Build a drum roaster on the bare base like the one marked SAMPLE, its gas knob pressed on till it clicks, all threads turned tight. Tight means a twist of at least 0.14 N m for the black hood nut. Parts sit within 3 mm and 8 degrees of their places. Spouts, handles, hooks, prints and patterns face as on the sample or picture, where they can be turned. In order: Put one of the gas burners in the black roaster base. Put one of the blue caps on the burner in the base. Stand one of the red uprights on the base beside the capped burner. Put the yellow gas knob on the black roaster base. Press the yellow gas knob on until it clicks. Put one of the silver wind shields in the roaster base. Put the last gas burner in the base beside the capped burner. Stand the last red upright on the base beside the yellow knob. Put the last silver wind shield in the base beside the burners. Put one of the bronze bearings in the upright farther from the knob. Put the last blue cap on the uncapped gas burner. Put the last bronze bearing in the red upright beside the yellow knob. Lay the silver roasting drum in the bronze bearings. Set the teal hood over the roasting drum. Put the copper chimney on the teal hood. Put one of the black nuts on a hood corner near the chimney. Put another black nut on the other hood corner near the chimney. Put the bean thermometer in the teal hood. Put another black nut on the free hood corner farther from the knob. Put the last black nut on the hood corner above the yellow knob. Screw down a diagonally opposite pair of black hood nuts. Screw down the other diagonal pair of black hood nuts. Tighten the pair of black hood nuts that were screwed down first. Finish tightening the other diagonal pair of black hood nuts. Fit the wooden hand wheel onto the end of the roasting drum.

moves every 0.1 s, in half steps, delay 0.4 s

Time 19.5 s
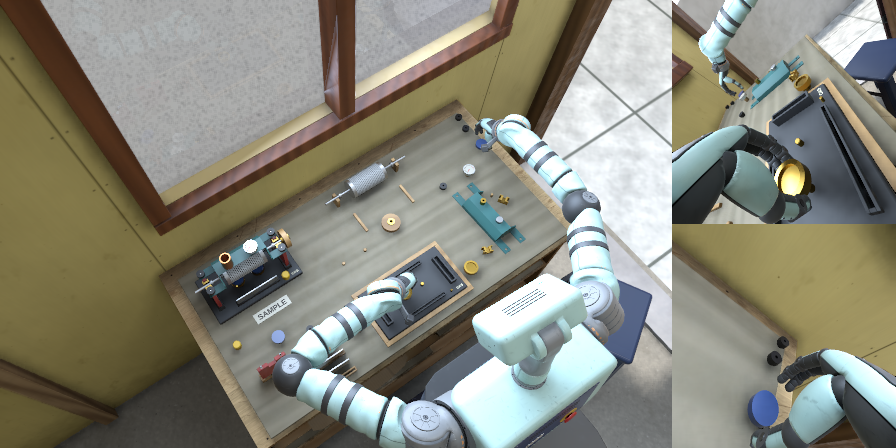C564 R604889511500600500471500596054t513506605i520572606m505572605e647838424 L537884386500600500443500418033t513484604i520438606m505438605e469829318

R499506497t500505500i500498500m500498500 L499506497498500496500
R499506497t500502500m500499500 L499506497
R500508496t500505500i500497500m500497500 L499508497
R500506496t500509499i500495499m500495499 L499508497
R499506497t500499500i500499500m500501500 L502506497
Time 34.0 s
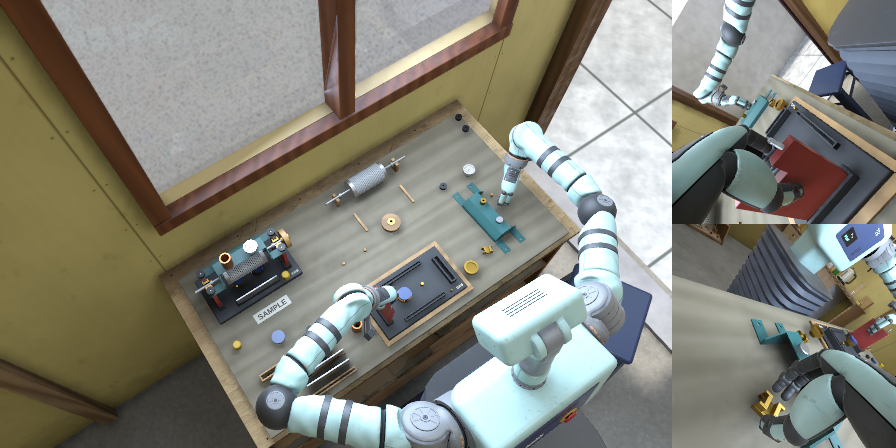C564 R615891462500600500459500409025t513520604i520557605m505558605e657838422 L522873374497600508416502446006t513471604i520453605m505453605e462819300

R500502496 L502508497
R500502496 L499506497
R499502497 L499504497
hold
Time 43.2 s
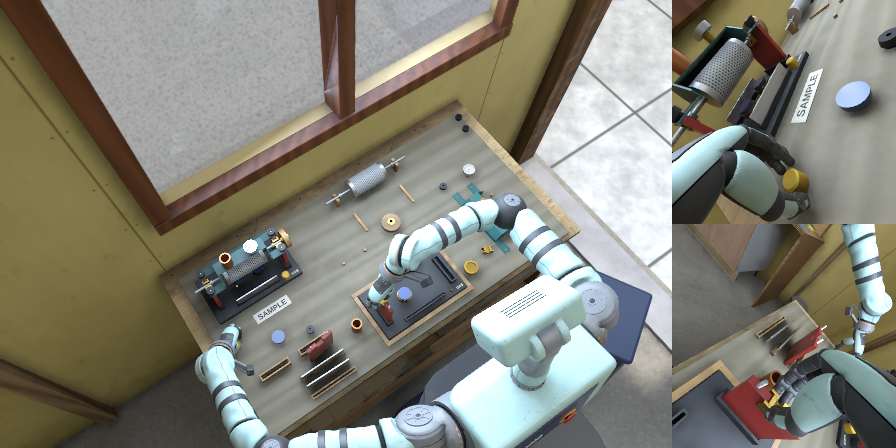C564 R521868374511599508421513440008t513530604i519551605m506551604e599828418 L423893353500600500500500400030t513482605i520440605m505439605e462822275

Rt501503499i500498500m500499500 Lt500495500i500506500m500504500
Rt500499500i500501500m500501500
Lt500495500i500506500m500504500
Rt500498500i500502500m500502500 Lt500495500i500506500m501504500
Rt500497500i500503500m500503500 Lt500496500i500506500m501504500
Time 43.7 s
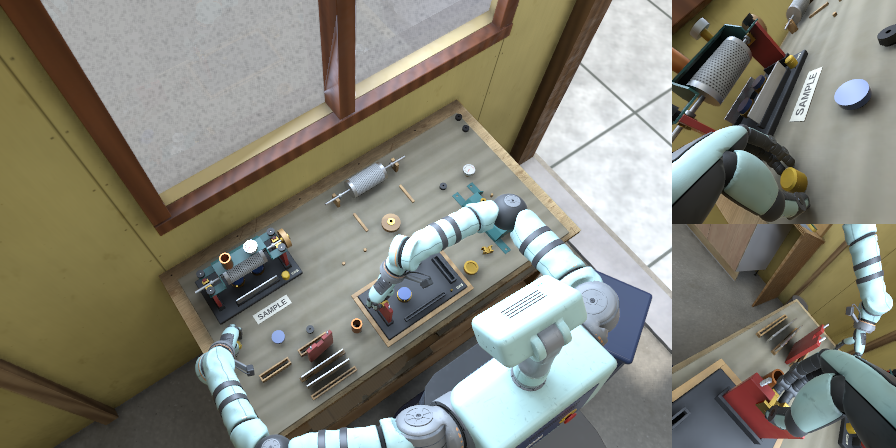C564 R521869375511599508421513440008t513530604i520551605m506551604e599829418 L423894353500600500500500400029t513482605i520440605m505439605e462823276

Rt500495500i500504500m500504500 Lt500501500i500501500m500504501
Rt500495500 Lm500505500
Rt500495500 Lm500505500
Rm500501500 Lm500506500
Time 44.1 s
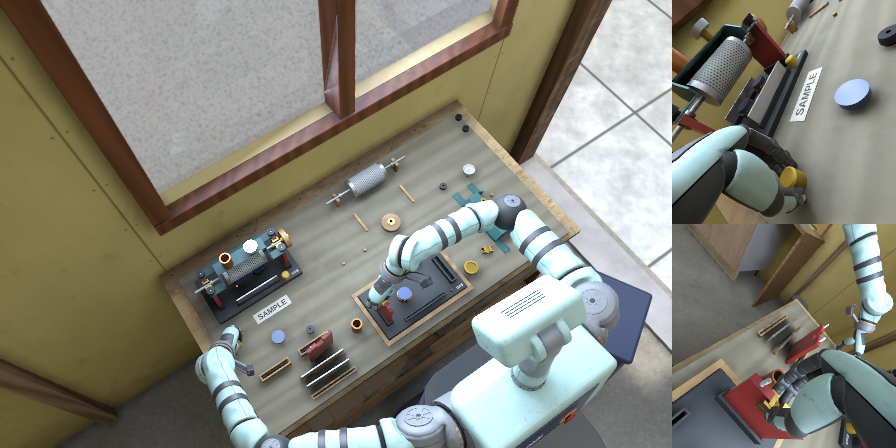C564 R521869375511599508421514440011t513529603i520553605m506552604e599829418 L423894353500600500500500400018t513477605i520447606m505444605e462823276

Lt500499500m500503500
Lt500493499i499504499m500501499
Lt500491498
R503490499t500500501 L503486499t500492498
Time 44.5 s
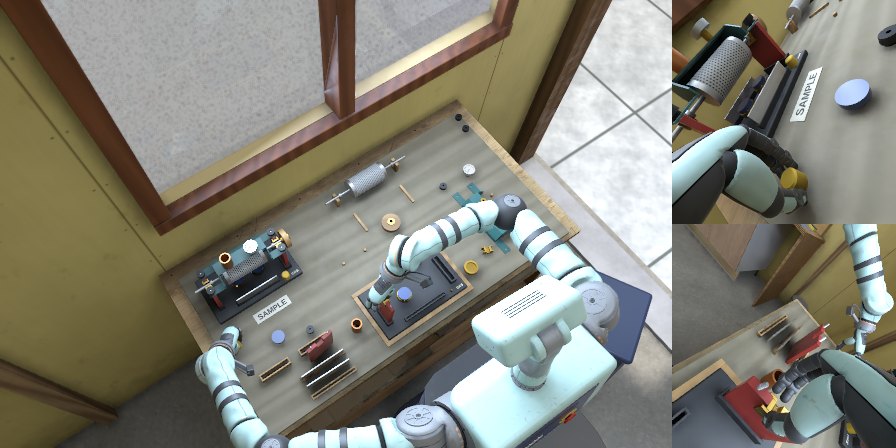C564 R521869375511599508421514440019t513524603i520556605m506556604e599829418 L423894353500600500500500400018t513478605i520447606m506449605e462823276

R503482499 L503472499t501492498i500504499m500503498
R504470500 L509454501500502500500i500505498m499505498
R506458501t500501500 L515438502500504500500t501492498i499506498
R522458510 L531424506500512500500
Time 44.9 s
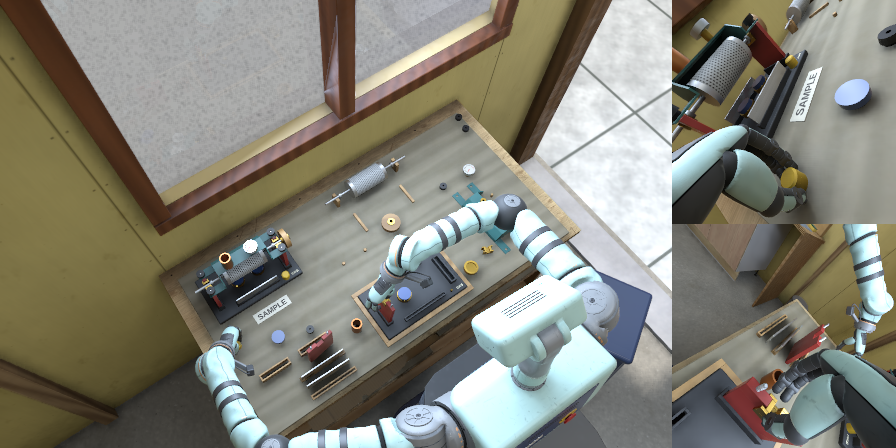C564 R521869375511599508421513440021t513523603i520556605m506556604e599829418 L423894353500600500500500400015t512477605i520448606m506449605e462823276

R543466525 L551420511500524500500i499505499
R559478537499502502500 L572426516500532500500t501490498
R567488544498502503500 L586436520498534499500t501489497i499506498
R571496546498500503500t500501500 L594448522498536499500t501488497i499507498m500505498
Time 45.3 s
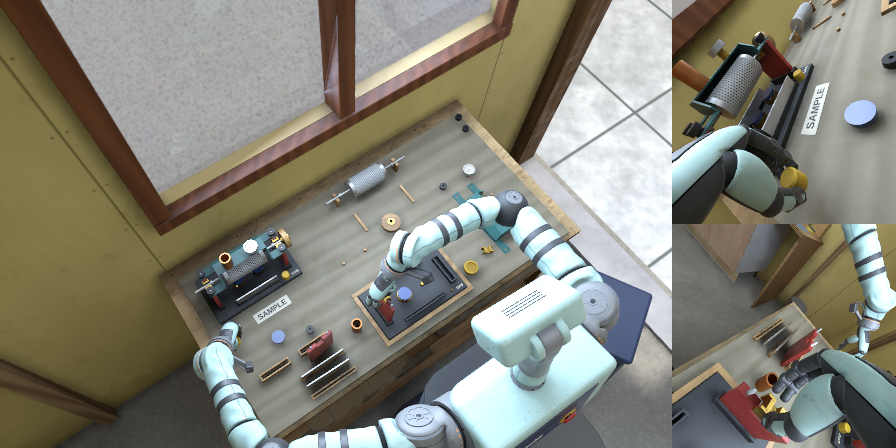C564 R522862375511599508421513440020t513524604i520556605m506556604e599825418 L425884354500600500497500400014t512476604i520449605m505450605e462818274

R571500546496500502500 L599458525501536498500
R571502546 L601466524501536498500e496492519
R571504546499500502500 L604470524499536497500e497490521
R572506547498500503500 L605472526499536497500
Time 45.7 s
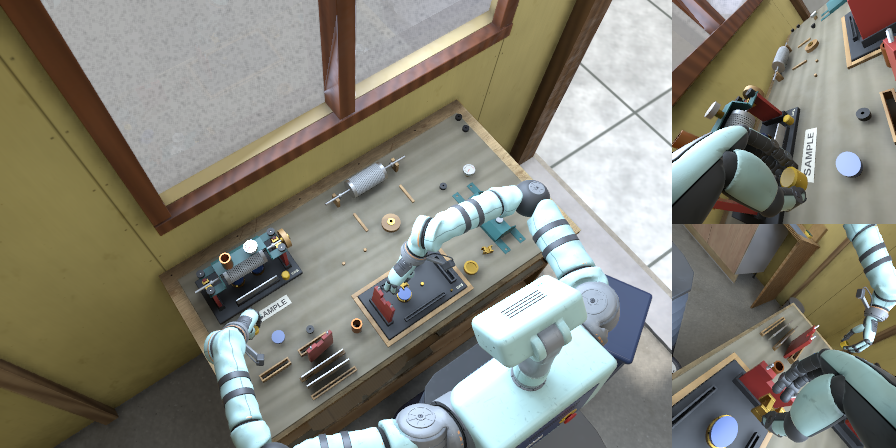C564 R534859384509599507420511441020t513524604i520556605m506556604e612823424 L441869357499600500474499403014t512476604i520449606m505450605e463811271

R572506547t500500499 L605476526500538500500
R572506544497502501500 L606480525500536500500
R571506546496502502500 L606482525499536497500
R571508546 L606484525499536497500
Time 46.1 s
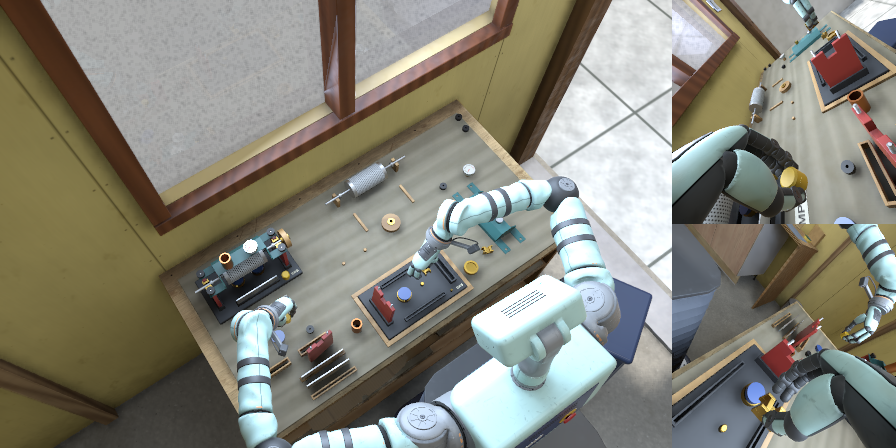C564 R549860394506600505420508441019t513525604i520556605m506556604e630825427 L463862363499600500449500414014t512476604i520449606m505450605e463808273

R571508546499500502500 L603484525501536498500t501491498i499506498m500504499
R569508545498500503500 L603486525501534498500t501492498i499505498m500503499
R569508545 L604488524500534500500e506504577
R572508544499502502500 L604490524500536500500
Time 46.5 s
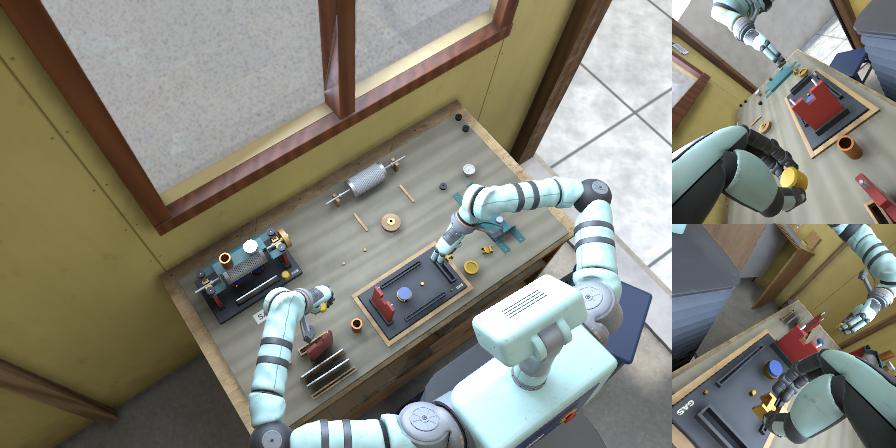C564 R565862404504600503419505441019t513524603i520556605m506556604e650826426 L485858369500600500427499431014t512476604i520449606m505450605e462810281

R570506543498502503500 L604492524501536498500
R565506543t500501501 L604496524501536498500
R560506540 L603498523500534500500
R551506532500500500500 L601500524501534498500
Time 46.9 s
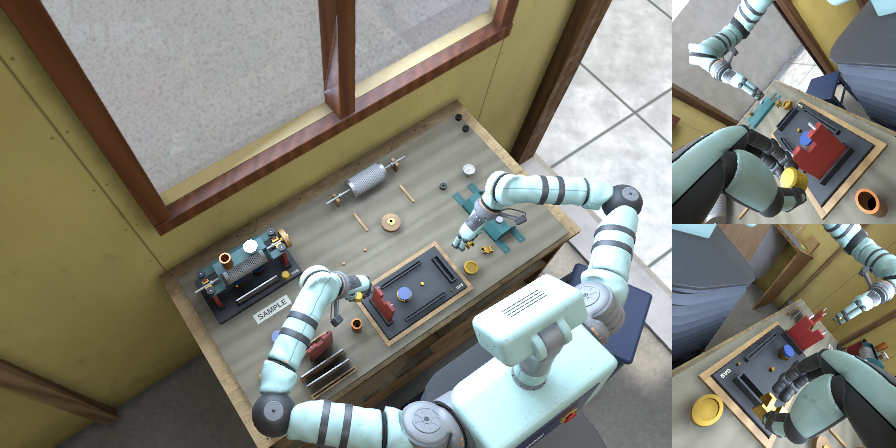C564 R580864414502600502419502441019t513524603i520556605m506556604e667824420 L508856375499600500412499453014t512476605i520449605m505450605e462811295

R541504524 L601504524501536498500
R531502518 L601512522501536498500t502490497i499506498m500504498e555512592
R521500512 L601518522500534500500t502489497
R511498504 L596528521500534500500t502488497i499507498m500505498
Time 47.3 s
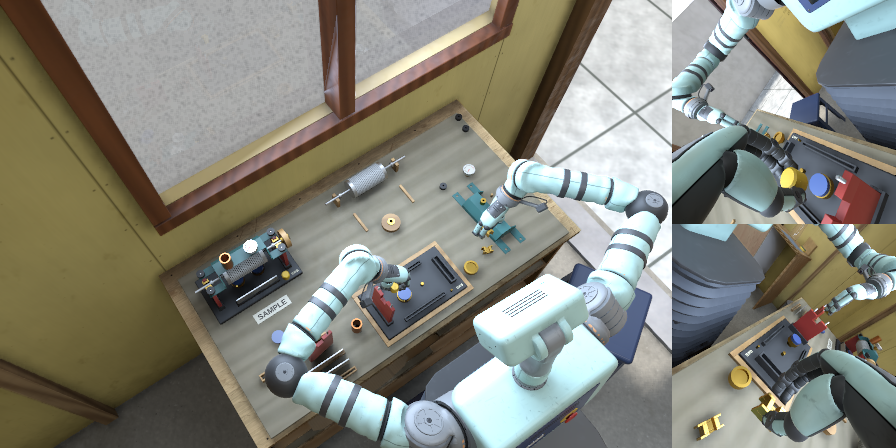C564 R594866424500600500419500442019t513525604i520556605m506556604e678820414 L531856380499600500402499479014t512476605i520449605m505450605e467814315

R504496500t500500499 L590540520501534498500
L574558516503526499500
Rt500499499 L558574511503516499500i498507498
L536578505
